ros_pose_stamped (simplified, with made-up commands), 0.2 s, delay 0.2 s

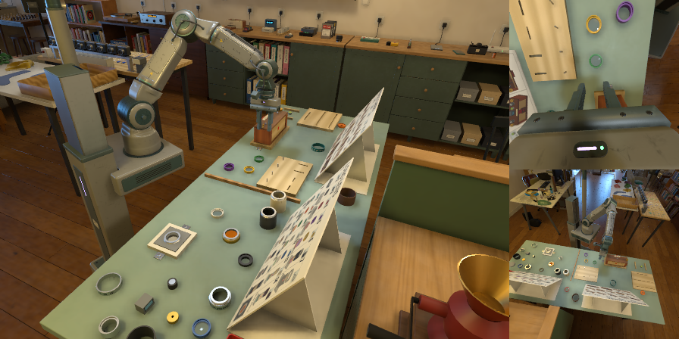R 397 -375 136, -10 -8 -99, -32 95 -4, 34. Base. Camera -489 -1122 680, 63 56 -54, 68 -74 2
pose: {position: {x: 0.3973, y: -0.3751, z: 0.1359}, orientation: {x: 0.159, y: -0.985, z: 0.030, w: 0.057}}
gripper: {position: 0.0335}
base: {forward: 0.0000, left: 0.0000, turn_left: 0.000}

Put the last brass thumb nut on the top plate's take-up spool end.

pose: {position: {x: 0.3046, y: -0.4206, z: 0.1288}, orientation: {x: 0.175, y: -0.981, z: 0.035, w: 0.082}}
